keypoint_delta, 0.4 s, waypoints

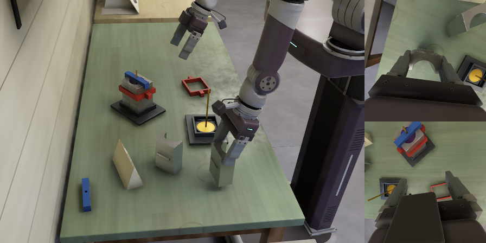R 9 569 1172, -45 88 -14, -27 1 96, 94. L 124 656 759, -35 93 -11, -31 0 95, 66. Base. Camera 767, 2 60 80, 100 -3 0

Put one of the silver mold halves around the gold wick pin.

R500500500 L501485500503499490496499509 B500500500
